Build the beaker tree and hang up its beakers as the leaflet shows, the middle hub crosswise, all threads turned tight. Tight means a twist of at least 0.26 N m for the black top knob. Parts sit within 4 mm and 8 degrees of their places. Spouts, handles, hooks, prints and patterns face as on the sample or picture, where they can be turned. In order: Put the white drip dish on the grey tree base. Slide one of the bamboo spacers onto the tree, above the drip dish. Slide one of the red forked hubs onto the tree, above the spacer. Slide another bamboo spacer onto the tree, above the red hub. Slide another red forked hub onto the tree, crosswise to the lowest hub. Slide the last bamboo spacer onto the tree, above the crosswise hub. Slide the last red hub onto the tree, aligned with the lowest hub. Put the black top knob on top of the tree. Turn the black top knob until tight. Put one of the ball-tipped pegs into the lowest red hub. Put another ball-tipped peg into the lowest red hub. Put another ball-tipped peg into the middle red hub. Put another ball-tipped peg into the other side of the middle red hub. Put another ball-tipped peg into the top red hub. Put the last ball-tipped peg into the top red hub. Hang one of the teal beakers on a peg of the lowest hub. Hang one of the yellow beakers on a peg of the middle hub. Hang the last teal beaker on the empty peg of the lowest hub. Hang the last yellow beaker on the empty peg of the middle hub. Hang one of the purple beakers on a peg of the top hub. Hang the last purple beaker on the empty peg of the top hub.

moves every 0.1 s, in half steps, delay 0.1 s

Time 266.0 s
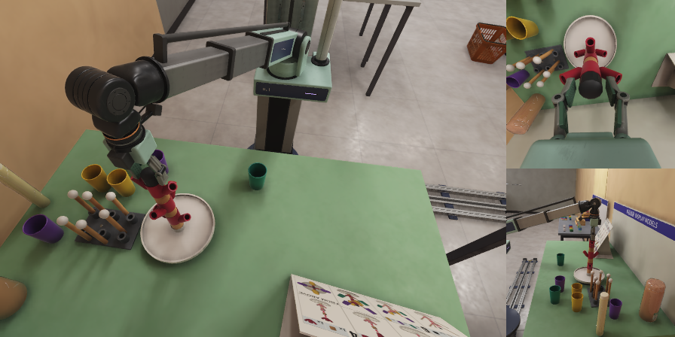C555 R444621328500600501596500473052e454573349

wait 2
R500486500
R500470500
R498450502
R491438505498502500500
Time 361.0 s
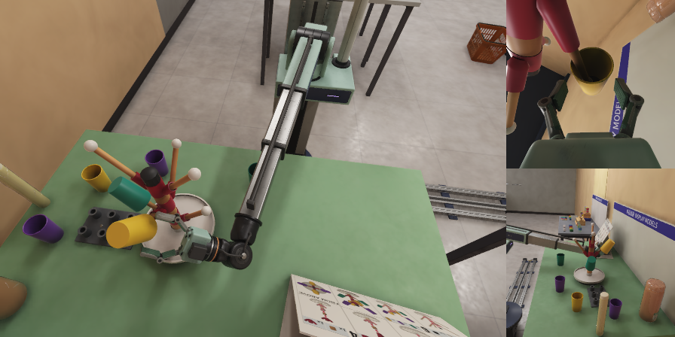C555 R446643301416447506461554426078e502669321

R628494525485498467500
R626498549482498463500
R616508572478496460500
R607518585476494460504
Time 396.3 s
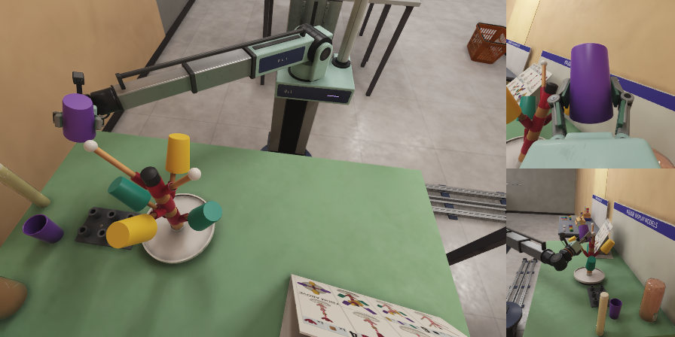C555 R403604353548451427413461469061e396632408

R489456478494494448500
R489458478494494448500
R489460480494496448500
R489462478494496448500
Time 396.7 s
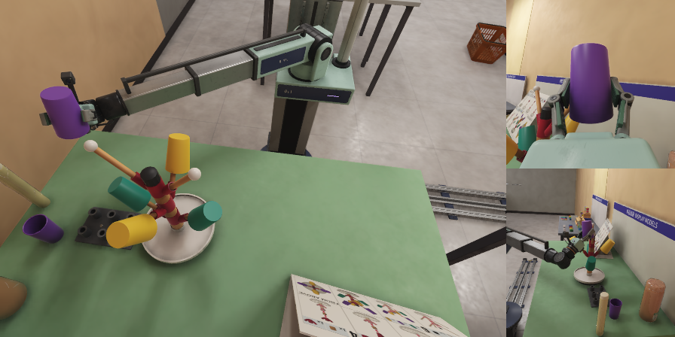C555 R401597350535438430407486467061e401633404

R492462476494496448500
R494464477494494448500
R494466477494494448500
R498472475494494448500
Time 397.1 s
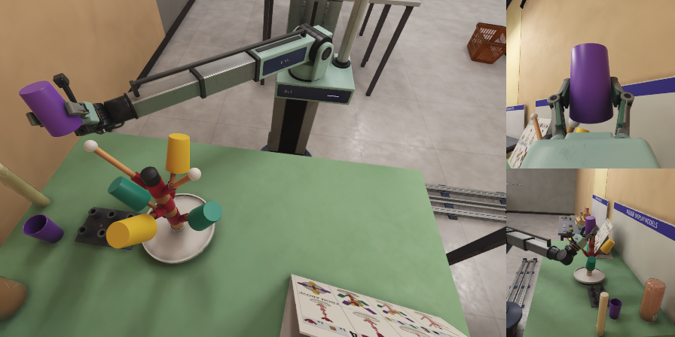C555 R400591346517429432407512464061e409633400

R502482474494494450500
R513500474495496457500
R520516475496496463500
R524528480
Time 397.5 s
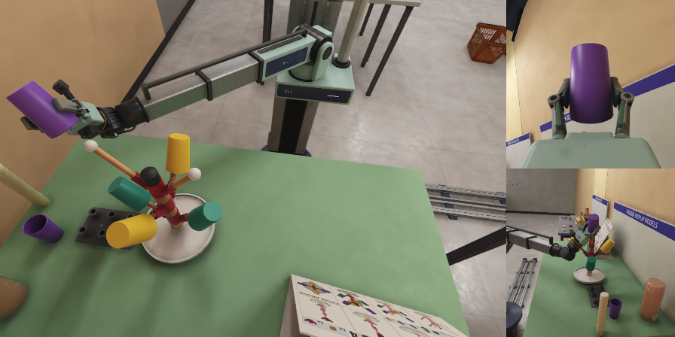C555 R400589342500425434415534460061e419632395

R523532486498500488500
R515524492
hold
hold
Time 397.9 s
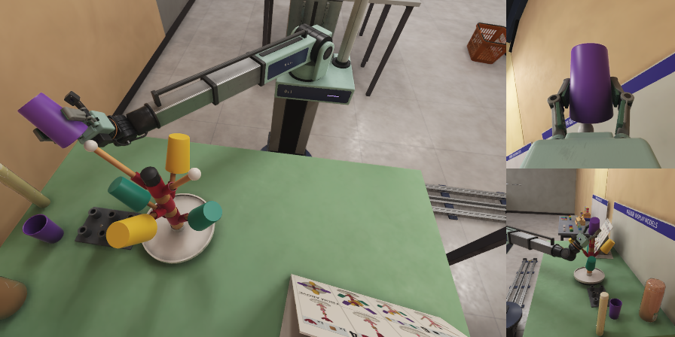C555 R404593340494424435418541460061e426636393

hold
hold
R507510497
R515522494
R526542490
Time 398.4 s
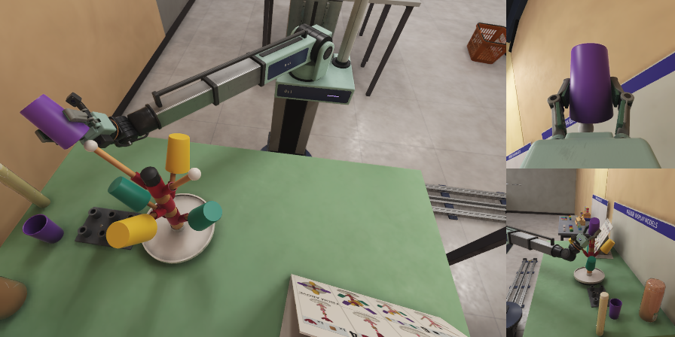C555 R404594340494424435418541460061e426637393

R537556486500500498500
R543566485
R545570483
R541564487
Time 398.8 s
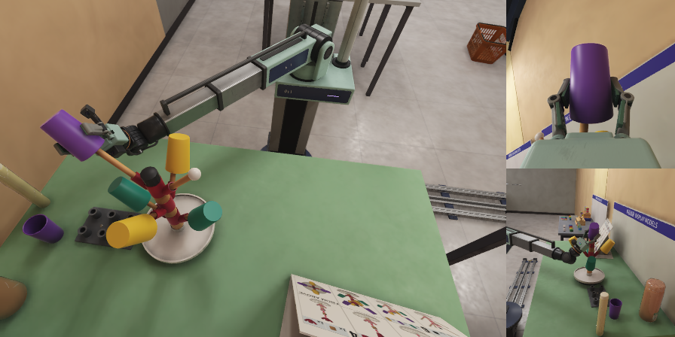C555 R410603338494424435418541460061e431644391

R535556488
R528544490
R521534493
R515526494498498498500
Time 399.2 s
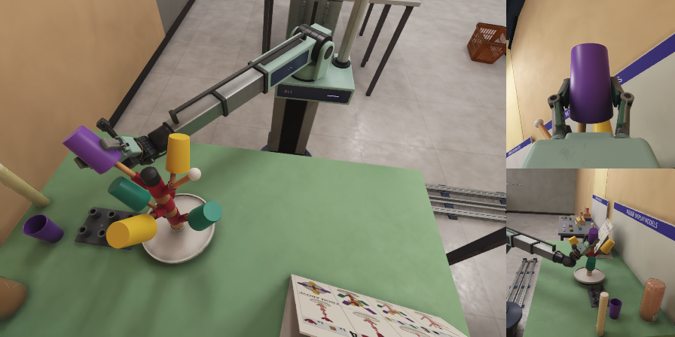C555 R415611336493424435418541460061e437652390

R511520496
hold
R504506499500500500500
hold
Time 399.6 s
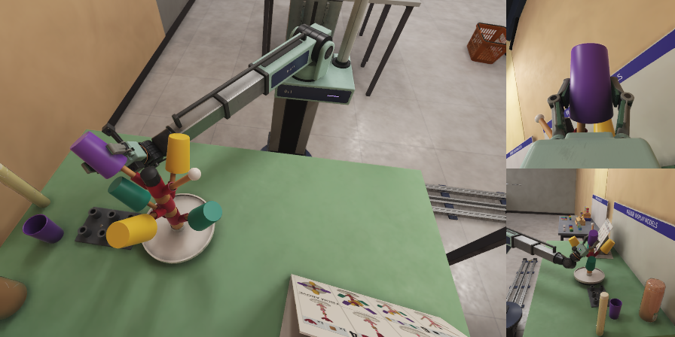C555 R417615335493424436419542459061e439656389

hold
hold
R500500500500500500517
hold
hold
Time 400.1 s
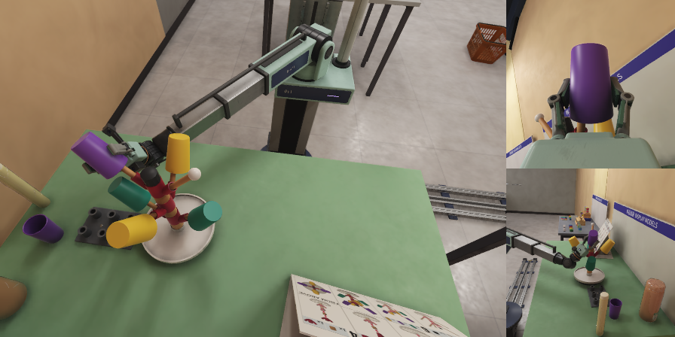C555 R417615335493424435419542459062e439656389

hold
hold
hold
R501510508
R503522519
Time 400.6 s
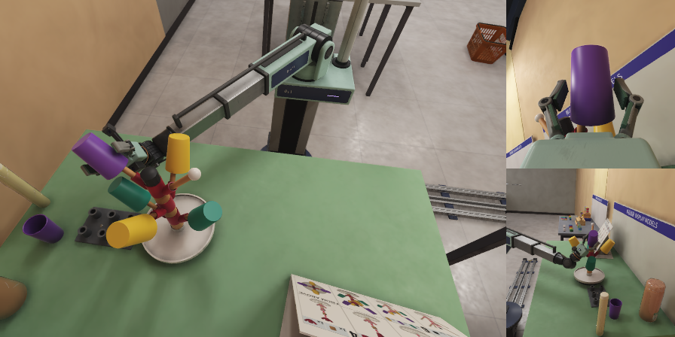C555 R417615335493424436419542459078e439656389

R503538533
R503550545
R494564560506502503500
R478572571511504506500
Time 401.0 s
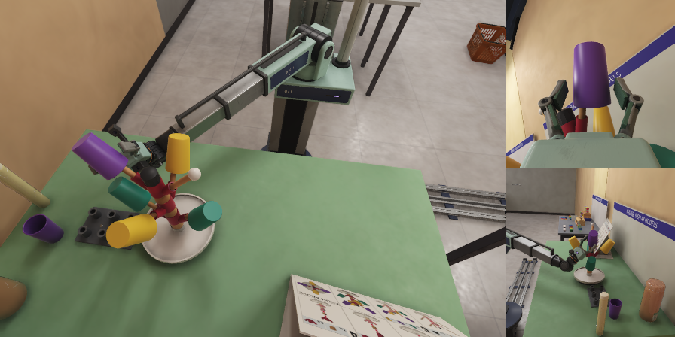C555 R418621340493424435419542459078e440660393

R452580571520506512500
R425584560530510517500
R406584541537512520500
R396584525543512523504
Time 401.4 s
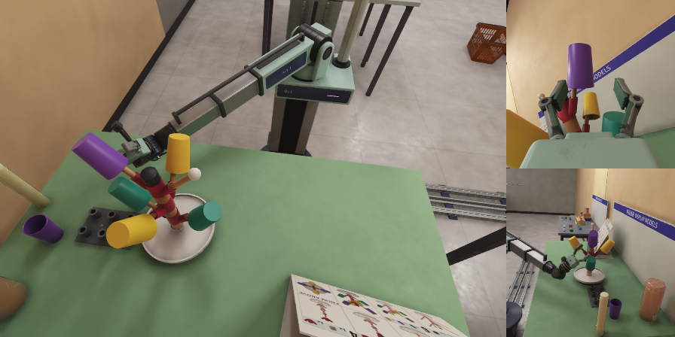C555 R410633351495431427414540467078e434668406

R392580514545512524500
R391578508545514524508
R390576504545514522500
R390576502545514522504
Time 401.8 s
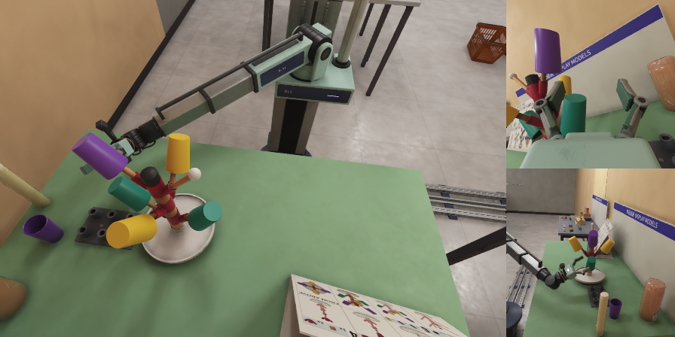C555 R393646353498450413408534483086e417671415

R391576500545514522500
R391576498545514524504
R391576496545514524500
R390576494543514523500
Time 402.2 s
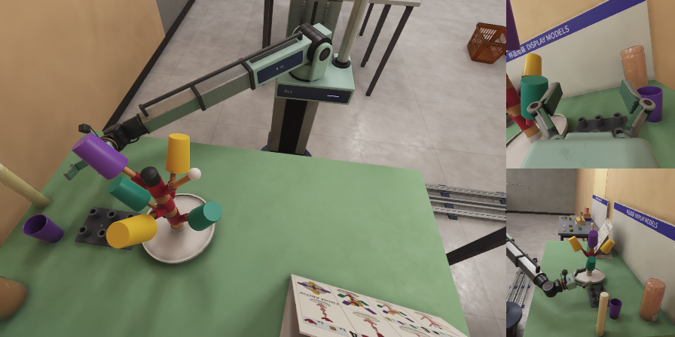C555 R375658353496472404403524497094e401671419

R388578489543514521500
R390580482543512521500
R390582469543512521500
R396580456539512521500
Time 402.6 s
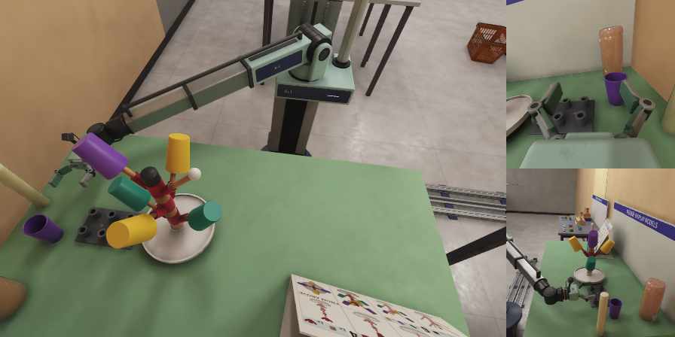C555 R358671350491494401401511508094e387671418

R414570443532510515500
R438558435521508510500
R464540439511504506500
R482526450506502503500
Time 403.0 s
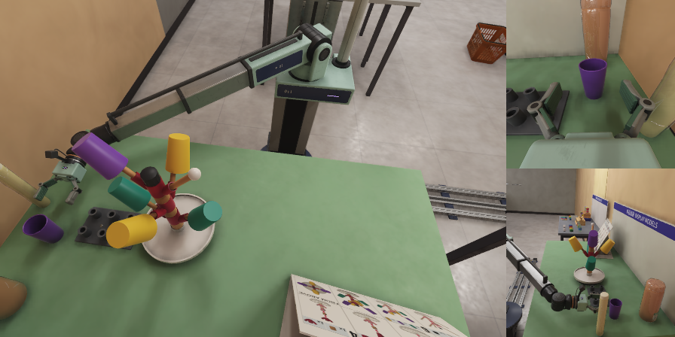C555 R344682341486509401401501514094e375673410

R493514468
hold
hold
hold
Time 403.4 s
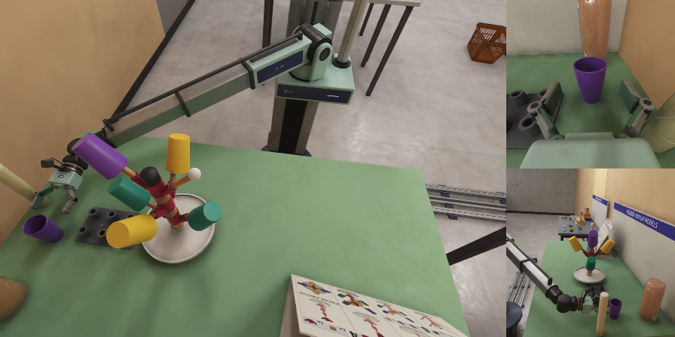C555 R343684336485510402401500515094e373675404

hold
R498504488
R494510473
R492518452
R490522439
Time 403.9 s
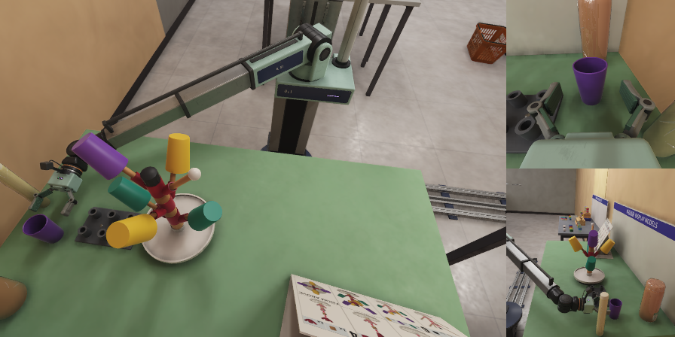C555 R343685335485511402401500515094e373675402

R492522438
R493520444
R493516456
R493512468
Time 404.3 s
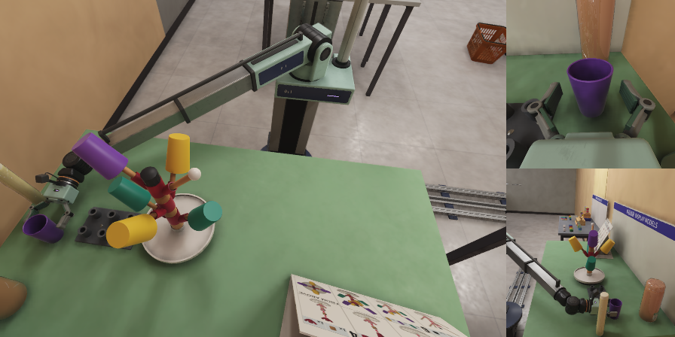C555 R341689324485511402401500515094e371678394

R497506479
hold
hold
R500500498500500498464
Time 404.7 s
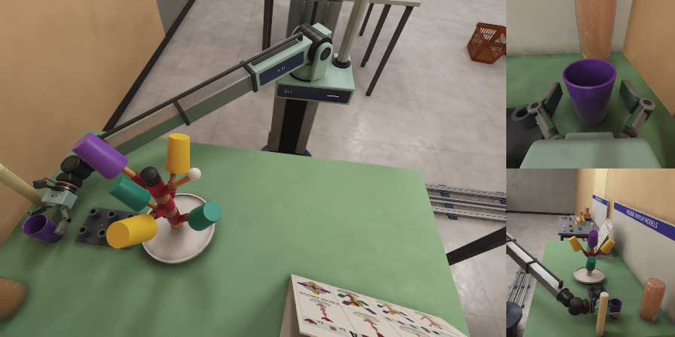C555 R341690321485511402401500515094e370680390

hold
hold
hold
hold
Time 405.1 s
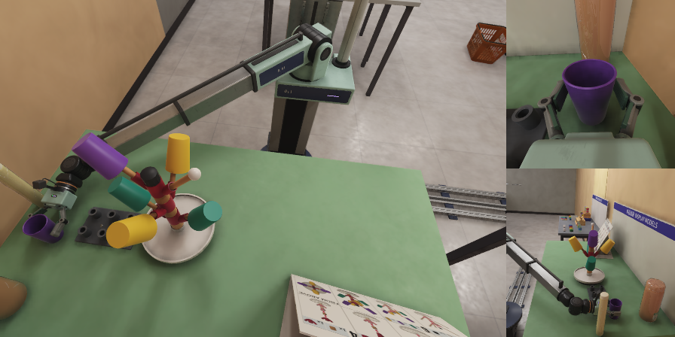C555 R341690321485511402401500515066e370680390

hold
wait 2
R500486500
R500468500
R502444500500500502500
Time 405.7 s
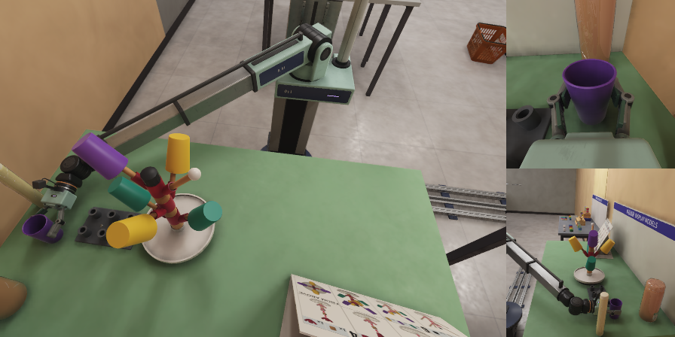C555 R341689321485511402401500515061e370679390

R506424501499498506500
R518402499498496514500
R531384497496492524500
R545378497494488534500
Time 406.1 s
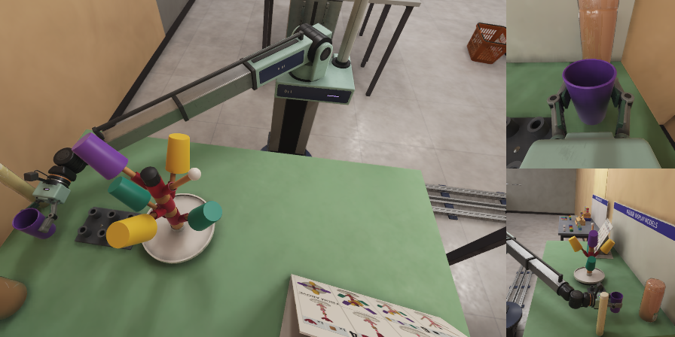C555 R342677321486509401401496513061e371670390

R553384497493486541500
R558392495492484547500
R561400496490484549500
R561404496490484549500
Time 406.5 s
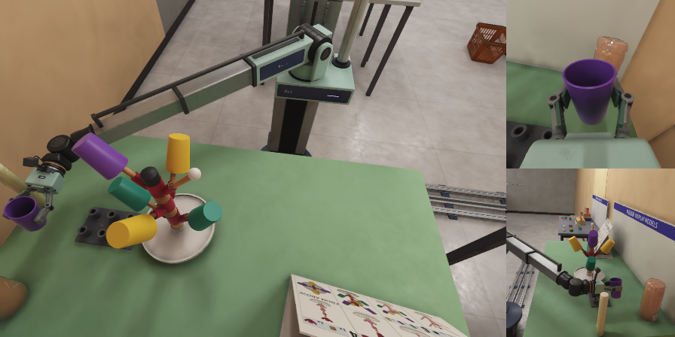C555 R350658320492503400404474507061e375656390

R561410496490484547500
R561410496490484547500
R561414496490484547500
R561416496490484549500
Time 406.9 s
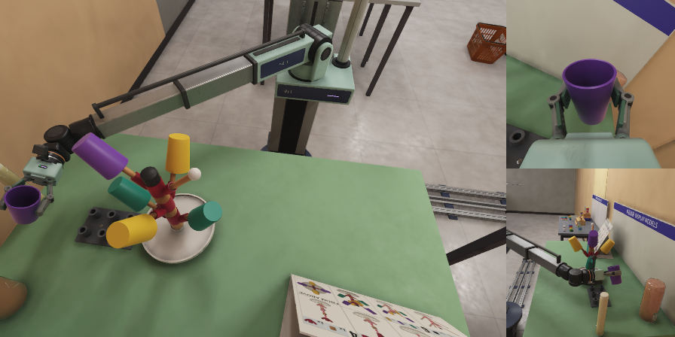C555 R360644320501497400413450501061e380646390

R562416494490484549500
R562416494490486549500
R562418494490484547500
R561418496490484547500
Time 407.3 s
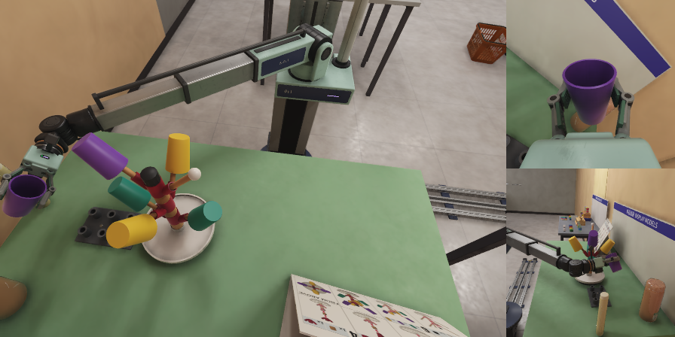C555 R370630319511493401430429497061e384636389

R561420496490484547500
R561420496490484549500
R561420496488484549500
R561422496488486547500
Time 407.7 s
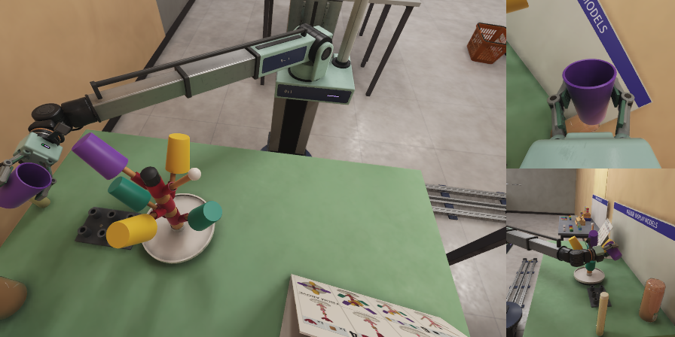C555 R380617318522492403451413497061e388625388

R561424496488486547500
R563426496488484547500
R564428494488484549500
R564432494488484549500
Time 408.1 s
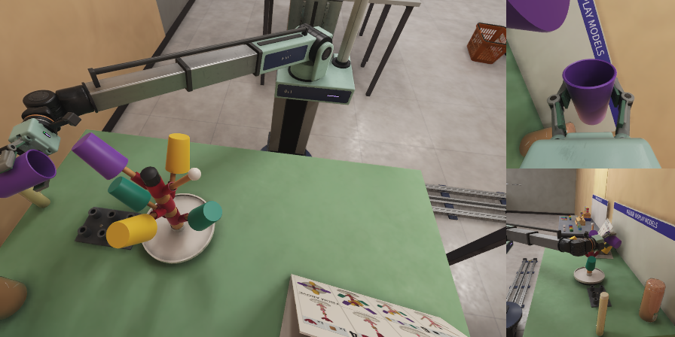C555 R390605318532492405476403500061e392614386

R566436495486486548500
R568440495486486546500
R568446495486486546500
R570452493486486546500
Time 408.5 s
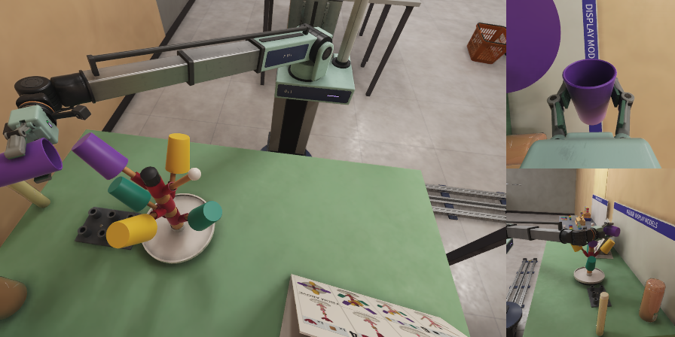C555 R401595317541495409502400507061e396604384

R572456494484486546500
R576462494484486546500
R578466497482486548500
R580472497482486548500
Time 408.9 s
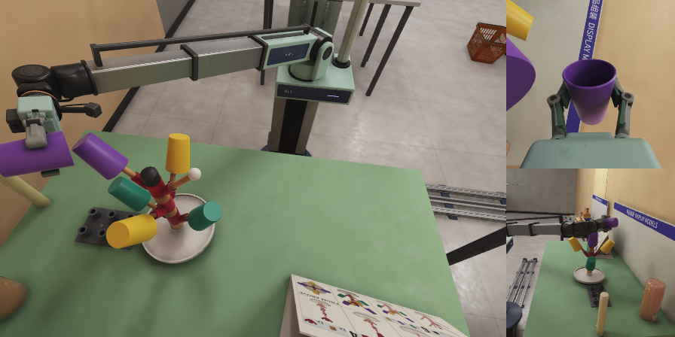C555 R412588316548498412527405516061e403595382

R582476495482486546500
R584480496482486546500
R584484496482486546500
R586490496482486546500
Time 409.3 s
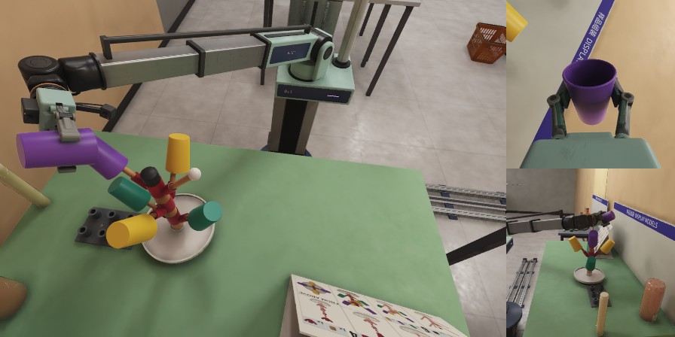C555 R425584316555503416548417528061e411589379

R588494494480486545500
R588496496480486545500
R588498496480486545500
R588500494480486545500
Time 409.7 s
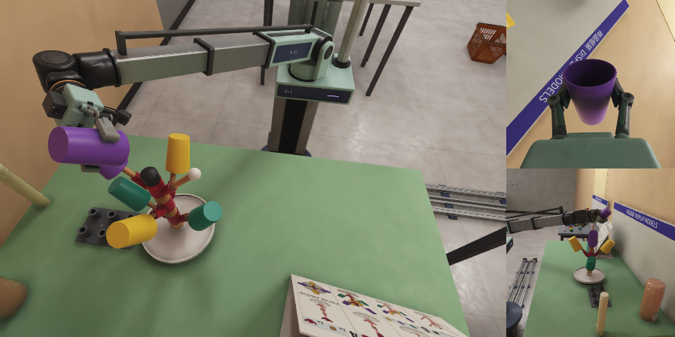C555 R439583315559508420564435541061e422586378

R588502494480486545500
R588502496480486545500
R588502496480486545500
R588502496480486545500
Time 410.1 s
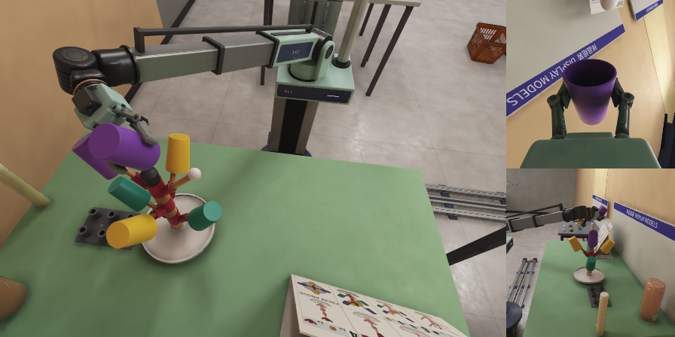C555 R453584315562515423574458552061e433583376

R588504494480486545500
R586506494483486544500
R586508494483484544500
R584508496482484546500
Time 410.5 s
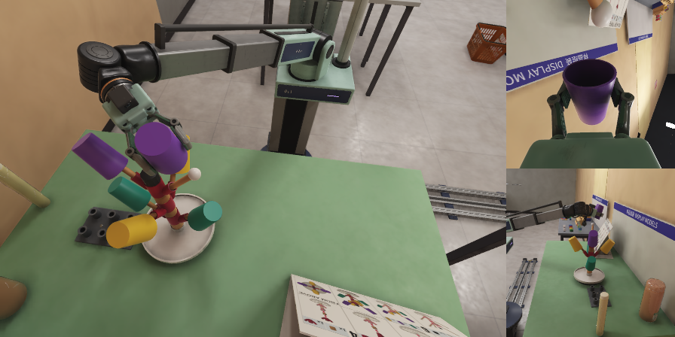C555 R467584314564523426577483561061e445580374

R582512497480484545500
R580518497480486545500
R571526500481486543500
R555538501484488538500
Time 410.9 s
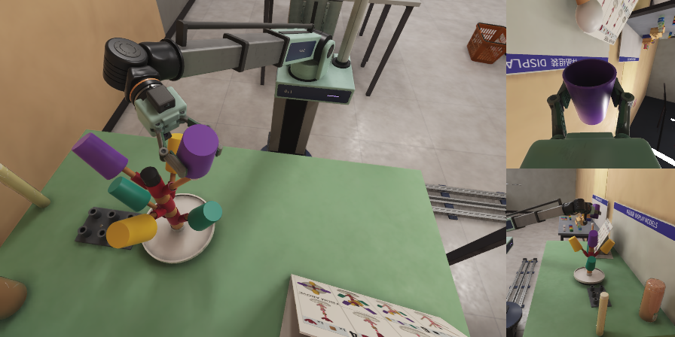C555 R480587314563531429573509568061e457578373

R534548506487490532500
R511550506
R497542506496496512500
R491528505
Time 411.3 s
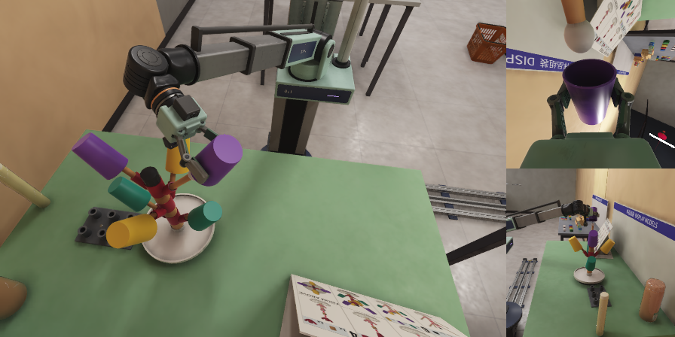C555 R486594314561536429566526570061e465581373

hold
hold
hold
hold
R491508503
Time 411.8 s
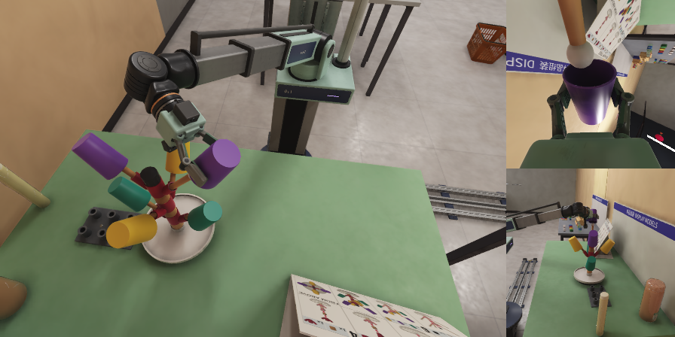C555 R485596315561536430565527571061e464584374

R483520505
R470538507502500498500
R462554510
R457564513
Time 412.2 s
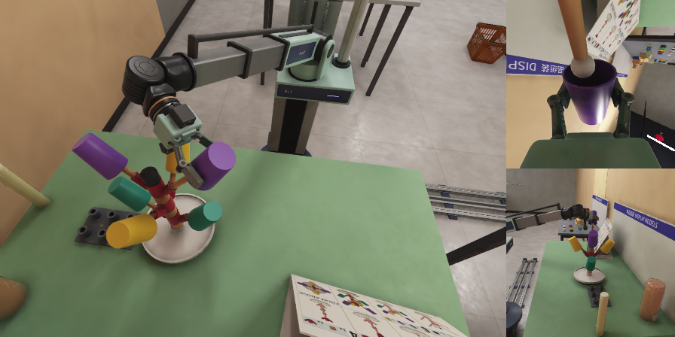C555 R483599315561536430565527571061e462586374

R455568515500502502500
R459562513
R466556511
R474542508
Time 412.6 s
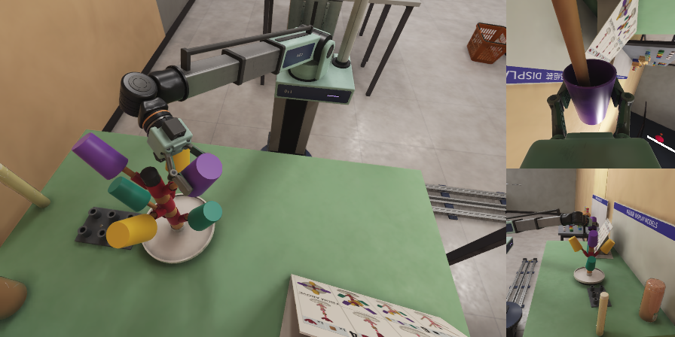C555 R475610318561537430566527571061e456595376

R479534507
R485524506
R487518504
R493512503
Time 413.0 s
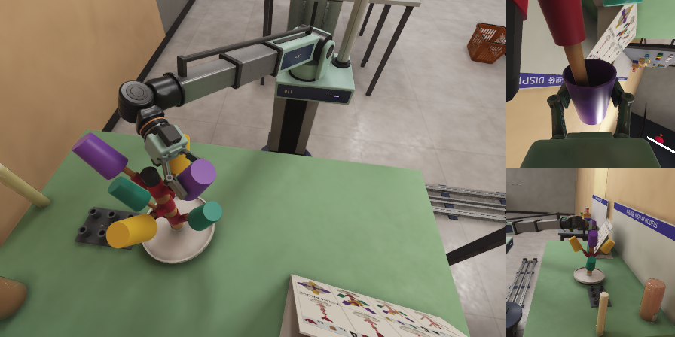C555 R472616319561537429566527570061e453600377

hold
hold
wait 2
R500500500500500500517
hold
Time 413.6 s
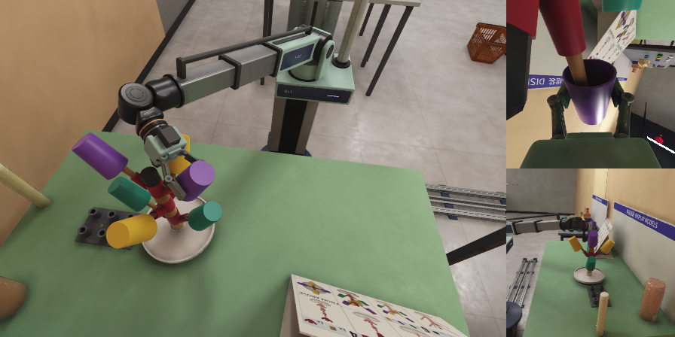C555 R471617319561537429566527570061e453601378

hold
hold
hold
hold
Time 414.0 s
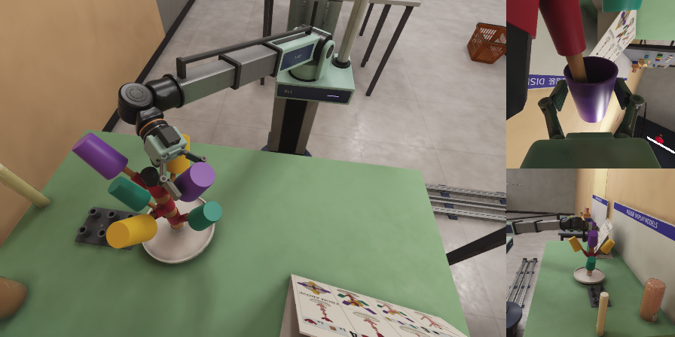C555 R471617319561537429566527570078e453601378

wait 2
R492496509
R483492517
R473484530
R467478539
R457470552
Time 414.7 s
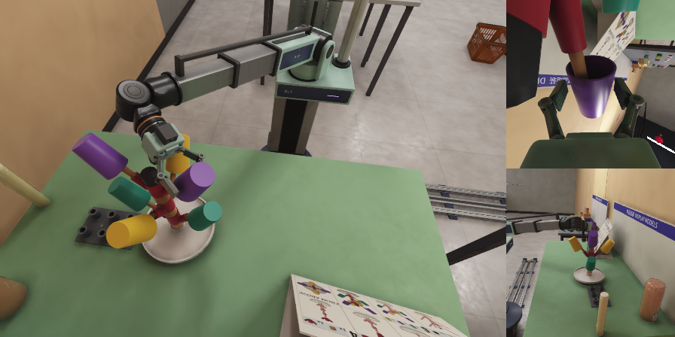C555 R470616320560537429566527570078e451600379

R451458563
R451438573
R455420576
R465406573
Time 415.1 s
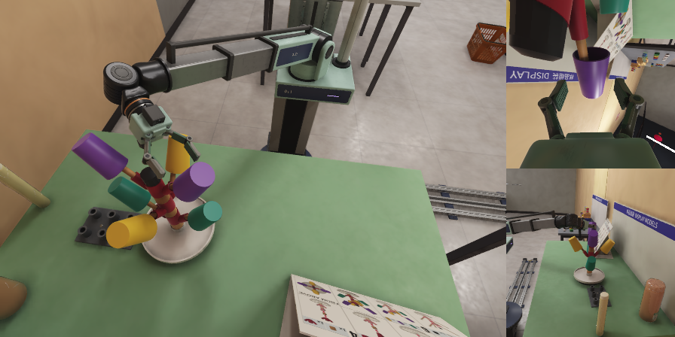C555 R463611329560537429566527570078e444595387

R472402568
R478408557
R484420548
R490438535
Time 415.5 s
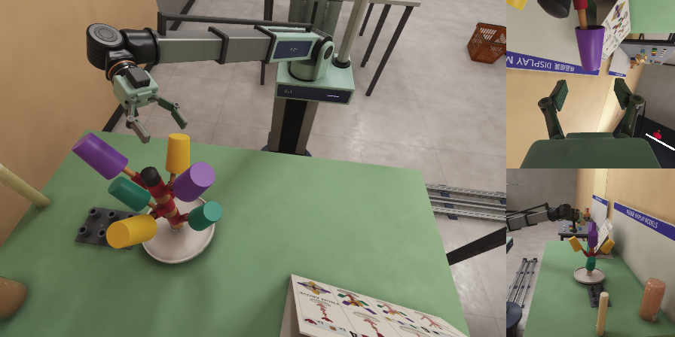C555 R456595341560537429566527570078e440582397

R494458525
R498474514
R499488506
hold
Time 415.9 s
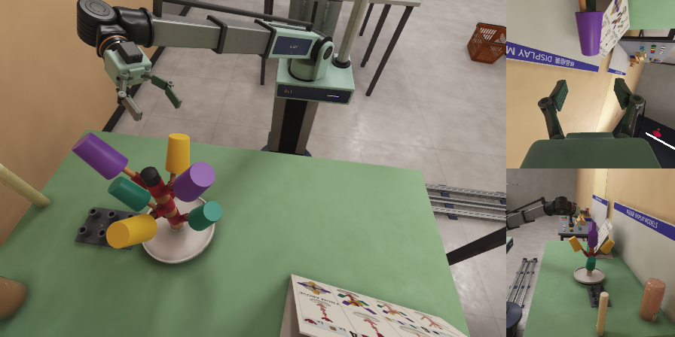C555 R455586346560537429566527570078e438574401

hold
hold
hold
hold
